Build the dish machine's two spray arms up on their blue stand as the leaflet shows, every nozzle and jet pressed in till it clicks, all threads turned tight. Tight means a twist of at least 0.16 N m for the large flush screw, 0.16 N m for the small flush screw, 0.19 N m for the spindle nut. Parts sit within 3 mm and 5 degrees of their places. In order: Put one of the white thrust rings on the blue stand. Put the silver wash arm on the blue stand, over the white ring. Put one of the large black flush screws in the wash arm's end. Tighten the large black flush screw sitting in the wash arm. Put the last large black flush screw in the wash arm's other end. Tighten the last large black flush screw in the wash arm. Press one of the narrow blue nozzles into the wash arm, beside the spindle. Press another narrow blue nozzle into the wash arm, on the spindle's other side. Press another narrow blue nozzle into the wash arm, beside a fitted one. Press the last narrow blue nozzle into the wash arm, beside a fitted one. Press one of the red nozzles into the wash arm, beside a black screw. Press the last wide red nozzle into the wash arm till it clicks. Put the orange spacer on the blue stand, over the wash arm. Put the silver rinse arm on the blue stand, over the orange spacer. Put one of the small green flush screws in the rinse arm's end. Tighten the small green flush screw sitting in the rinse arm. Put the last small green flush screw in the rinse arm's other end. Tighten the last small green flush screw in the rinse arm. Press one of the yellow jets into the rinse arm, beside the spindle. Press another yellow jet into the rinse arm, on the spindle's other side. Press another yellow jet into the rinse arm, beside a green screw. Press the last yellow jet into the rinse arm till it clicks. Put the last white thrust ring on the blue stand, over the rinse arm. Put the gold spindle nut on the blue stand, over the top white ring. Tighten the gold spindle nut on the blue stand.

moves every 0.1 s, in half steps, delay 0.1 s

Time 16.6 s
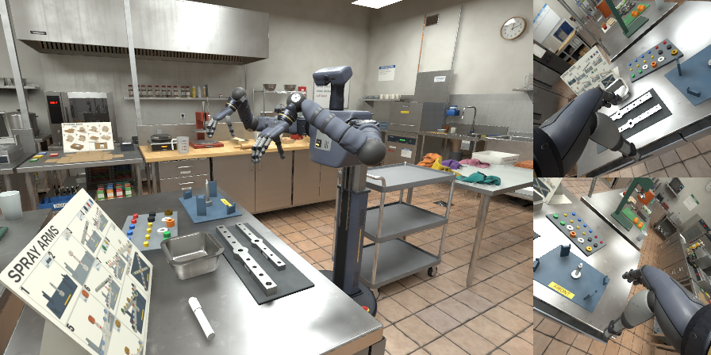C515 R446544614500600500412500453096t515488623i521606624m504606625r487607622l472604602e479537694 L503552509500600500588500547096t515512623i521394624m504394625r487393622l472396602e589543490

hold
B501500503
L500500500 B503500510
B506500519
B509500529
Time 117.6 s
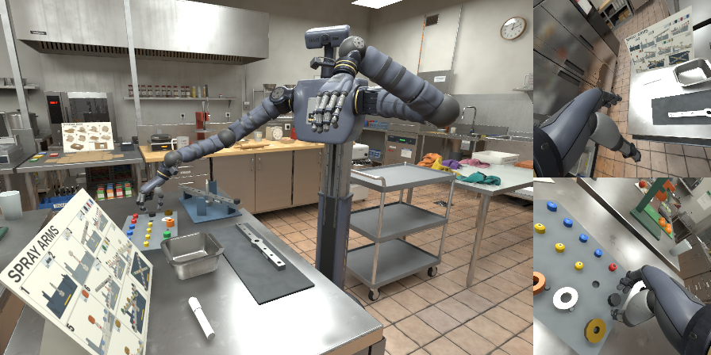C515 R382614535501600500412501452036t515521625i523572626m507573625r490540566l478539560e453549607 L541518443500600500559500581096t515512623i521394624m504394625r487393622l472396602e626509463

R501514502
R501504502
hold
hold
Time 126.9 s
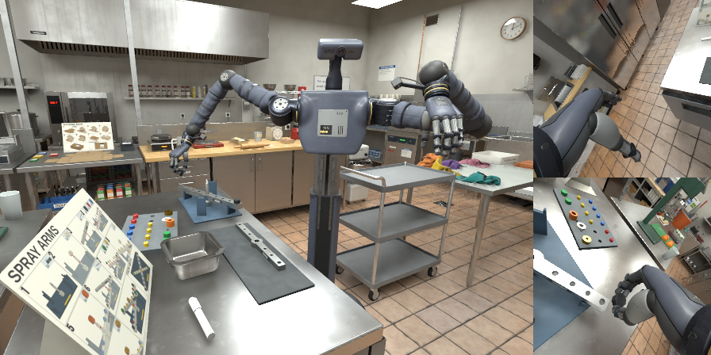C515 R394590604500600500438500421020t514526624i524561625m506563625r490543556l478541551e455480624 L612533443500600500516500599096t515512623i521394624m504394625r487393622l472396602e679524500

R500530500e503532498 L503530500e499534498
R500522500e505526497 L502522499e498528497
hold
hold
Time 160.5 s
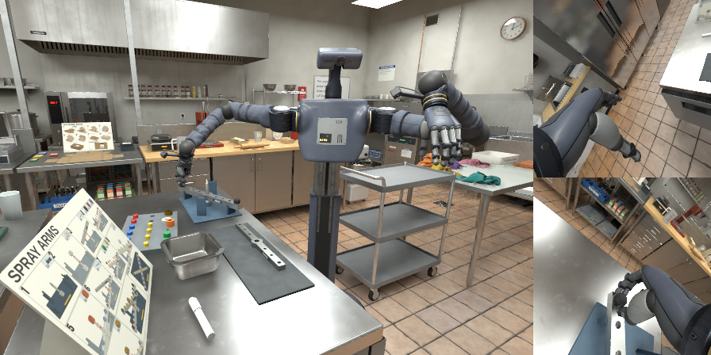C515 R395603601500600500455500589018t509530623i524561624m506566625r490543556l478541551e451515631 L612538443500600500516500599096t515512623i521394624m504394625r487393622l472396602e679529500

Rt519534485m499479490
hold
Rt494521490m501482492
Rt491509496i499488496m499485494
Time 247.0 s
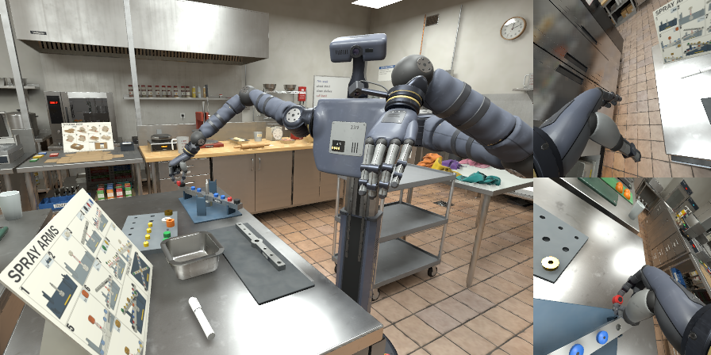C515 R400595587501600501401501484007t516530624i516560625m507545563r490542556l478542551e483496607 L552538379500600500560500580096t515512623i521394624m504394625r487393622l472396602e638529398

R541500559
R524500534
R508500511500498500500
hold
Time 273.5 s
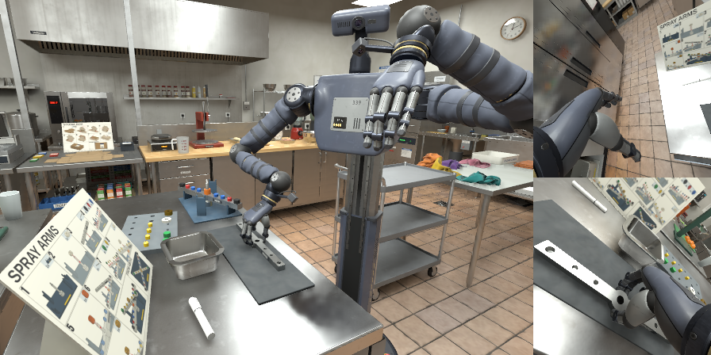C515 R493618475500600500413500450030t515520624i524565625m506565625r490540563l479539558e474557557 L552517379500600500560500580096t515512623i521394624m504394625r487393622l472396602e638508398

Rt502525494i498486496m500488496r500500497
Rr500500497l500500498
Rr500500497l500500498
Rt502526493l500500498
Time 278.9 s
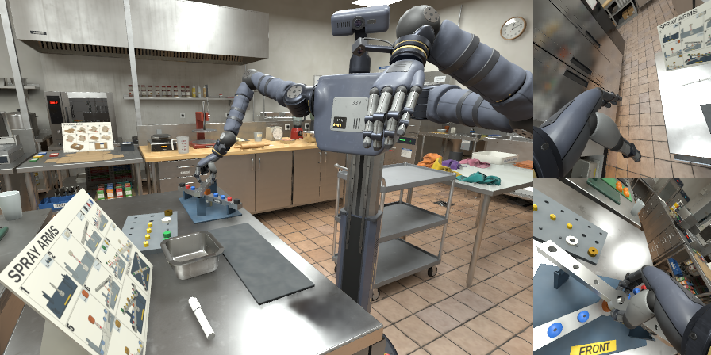C515 R432593571500600498400500494030t515520624i524565626m505564625r490543556l478542551e484478609 L552517379500600500560500580096t515512623i521394624m504394625r487393622l472396602e638508398

R503508500
R501510502
R500508500
R500508500
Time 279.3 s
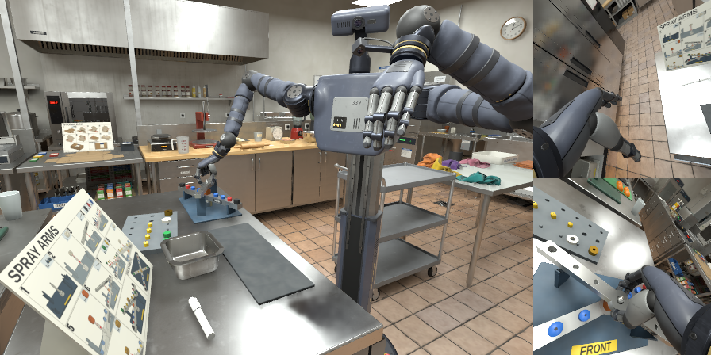C515 R432595571500600498400500494030t515520624i524565626m505564625r490543556l478542551e484480609 L552517379500600500560500580096t515512623i521394624m504394625r487393622l472396602e638508398

R500508500
R502508499
R502508499
R500508500
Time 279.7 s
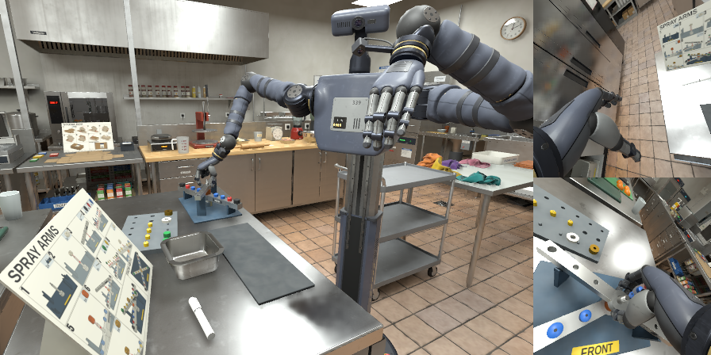C515 R432597571500600498400500494030t514520624i524565626m505564625r490543556l478542551e483482609 L552517379500600500560500580096t515512623i521394624m504394625r487393622l472396602e638508398

R501510502
R500498500
hold
hold
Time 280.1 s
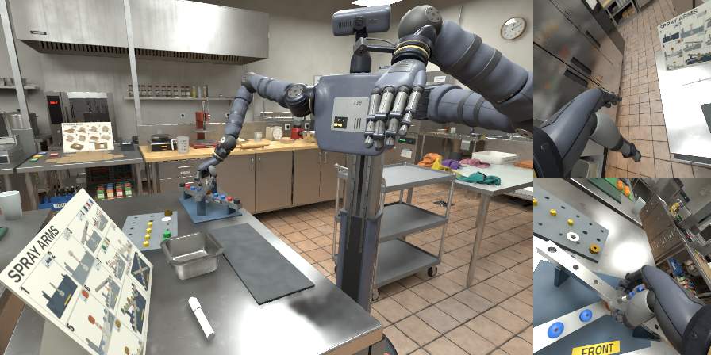C515 R432597571500600498400500494030t514520624i524565625m505564625r490543556l478542551e483482609 L552517379500600500560500580096t515512623i521394624m504394625r487393622l472396602e638508398

hold
hold
hold
R500502500t502529492i498485495m500488495
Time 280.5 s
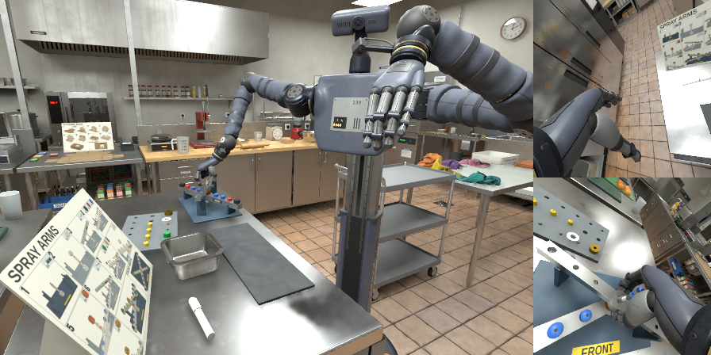C515 R432597571500600498400500494030t514520624i524565625m505564625r490543556l478542551e483482609 L552517379500600500560500580096t515512623i521394624m504394625r487393622l472396602e638508398

Rt500512498i499494498m500495498
R501500502t500499500i500501500m500501500
Rt500498500i500502500m500502500
Rt500497500i500503500m500503500
Rt500497500i500504500m500504500
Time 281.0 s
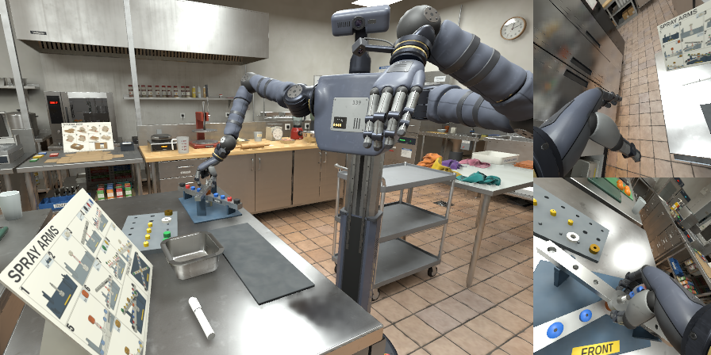C515 R432597571500600498400500494035t514517624i524567626m505566625r490543556l478542551e483482609 L552517379500600500560500580096t515512623i521394624m504394625r487393622l472396602e638508398

Rt501492500i500513500m500513500r500500503l500499501
Rt501495500m501512500r500500504l501498505
Rt501498500r500499504l500499504
Rt500502500i500502500r500497506l500499503
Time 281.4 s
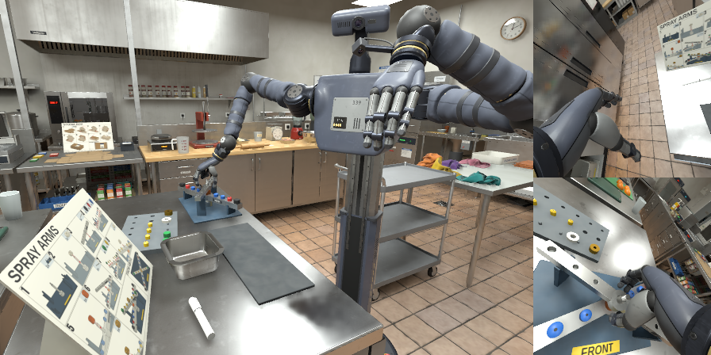C515 R432597571500600498400500494053t515512624i524580626m506579625r490542560l478540555e483482609 L552517379500600500560500580096t515512623i521394624m504394625r487393622l472396602e638508398

R500498500m501501500l501498503
R500474500l501498503
R500448497r500500502
R496434481500496500500r500500502
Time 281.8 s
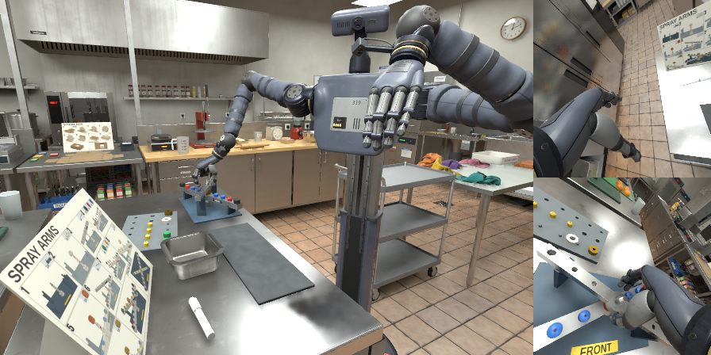C515 R432592571500600498400500494051t515513624i524580626m506580625r490540565l479538558e485478609 L552517379500600500560500580096t515512623i521394624m504394625r487393622l472396602e638508398

R491432460500492500500l500501501
R482456429500486500500
R474486403502480499500l500501501
R472502393502476499500
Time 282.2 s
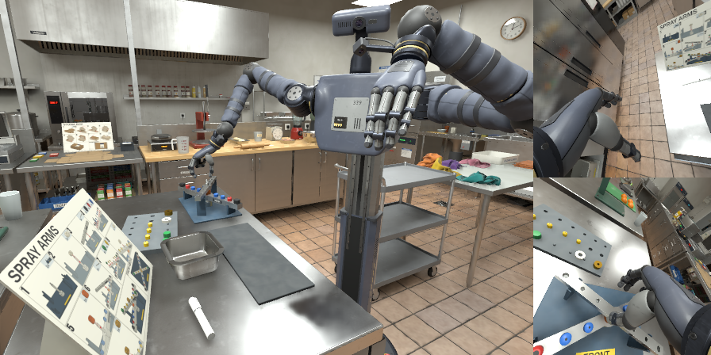C515 R429582553500600499402500482051t515513624i524579626m506580625r490540566l479539559e482473604 L553517379500600500560500580096t515512623i521394624m504394625r487393622l472396602e638508398

R472506393500476500500l500500501
R472510393500478500500
R474516393500478500500
R475526398498478501500
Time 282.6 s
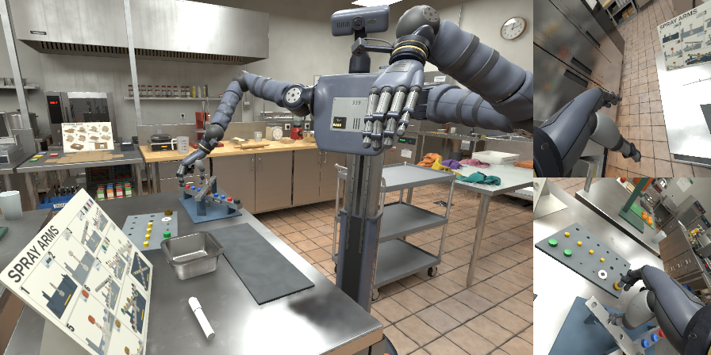C515 R423585530501600499406501465051t515513624i524579626m506580625r490540566l479539560e472485599 L552517379500600500560500580096t515512623i521394624m504394625r487393622l472396602e638508398

R475538401500480503500
R474548403501480502500
R475552405500480500500
R477554408498480501500
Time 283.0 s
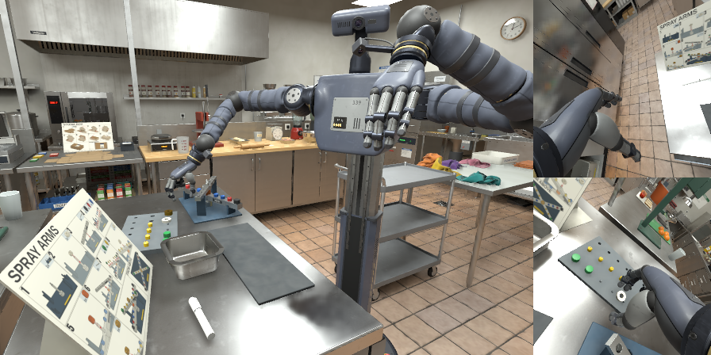C515 R419596508501600500413501451051t515513624i524579626m506580625r490540566l479539560e465510591 L552517379500600500560500580096t515512623i521394624m504394625r487393622l472396602e638508398

R479554410500482503500
R481548423501484502500
R484538438501486502500
R489520464500492503500
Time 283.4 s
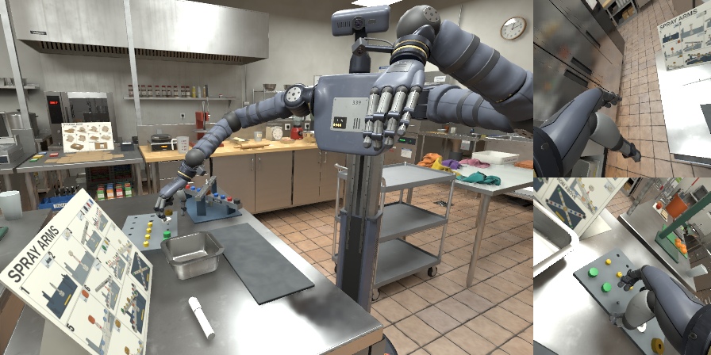C515 R416605494501600501418501442051t515513624i524579626m506580625r490540566l479539560e463528579 L552517379500600500560500580096t515512623i521394624m504394625r487393622l472396602e638508398

R496506488
hold
R502500503
Rt500504500i500496500m500497500
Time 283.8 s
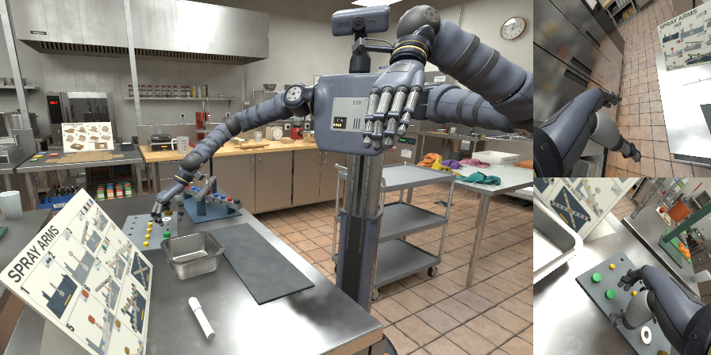C515 R415606492500600500419500441051t515513624i524579626m506580625r490540566l479539560e462530577 L552517379500600500560500580096t515512623i521394624m504394625r487393622l472396602e638508398

R494510492t500505500i500495500m500495500
R486524480t500505500i500494500m500495500
R485534479t500505500i500494500m500495500
R489536484t500504500m500495500
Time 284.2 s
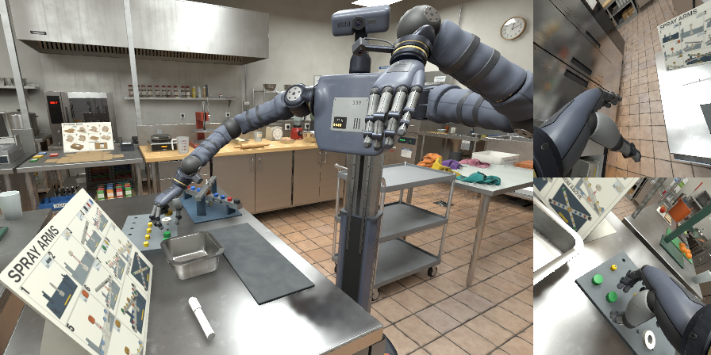C515 R413612489501600500419501441039t515519625i524572626m506574625r490540566l479539560e463534573 L552517379500600500560500580096t515512623i521394624m504394625r487393622l472396602e638508398

R494534492t500504500
R499528498t500505499i500497499m500497499r500500499
R501516502t500502500i500500499m500499500r500501500
R500504500
